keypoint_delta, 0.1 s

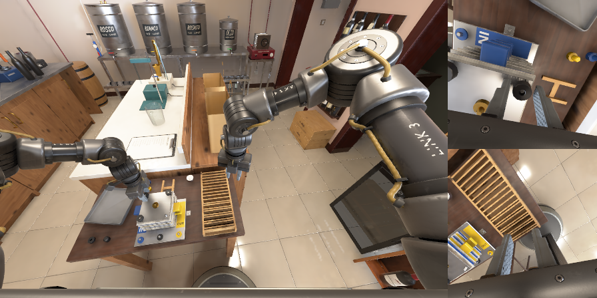R 38 495 334, 0 100 0, 97 0 -26, 30. L -364 648 331, 0 100 0, -18 0 98, 36. Base. Head 0 46. Camera 1616, 0 72 70, 100 0 0

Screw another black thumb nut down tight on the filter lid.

R500500500 L499500500472501485530501514 B500500500 E500500
